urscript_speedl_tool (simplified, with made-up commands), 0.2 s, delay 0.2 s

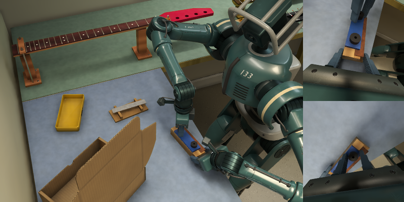R 112 1060 877, 0 100 0, 9 0 100, 35. L 182 1094 782, -37 67 65, 84 -6 54, 58. Base. Camera 1116, 0 72 70, 100 1 0

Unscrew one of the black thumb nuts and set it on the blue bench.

right: speedl(in_tool([0.000, 0.000, 0.000, 0.00, 0.00, 1.97]), a=5)
right: rq_move(173)
left: speedl(in_tool([0.000, 0.000, 0.000, 0.00, 0.00, 0.00]), a=5)
left: rq_move(127)
set_base([0.000, 0.000, 0.00])
